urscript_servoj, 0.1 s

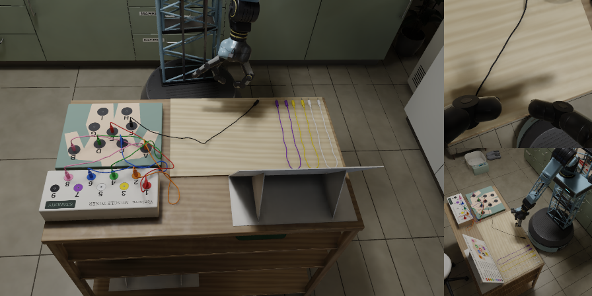R joints -29 45 -21 124 10 -1 125, 645 45 934, 29 -19 -94, -49 -87 2, 29, tips 0 -31 157, 30 124 157, 0 22 160, -30 120 161. Torso joints 654. Base. Camera 1691 -246 1970, -58 16 -80, 19 98 6
servoj([-0.5052, 0.7811, -0.3672, 2.1727, 0.1687, -0.0152, 2.1818])
rq_move(206)
set_thumb([0.000, -0.031, 0.157])
set_index([0.030, 0.124, 0.157])
set_middle([0.000, 0.022, 0.160])
set_ring([-0.030, 0.120, 0.161])
set_torso([0.654])
set_base([0.000, 0.000, 0.0000])

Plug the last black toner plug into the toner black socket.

servoj([-0.4974, 0.8027, -0.3194, 2.1126, 0.2220, 0.0872, 2.2148])
rq_move(215)
set_thumb([0.000, -0.025, 0.158])
set_middle([0.000, 0.021, 0.160])
set_ring([-0.030, 0.124, 0.157])
set_base([0.000, 0.000, 0.0001])
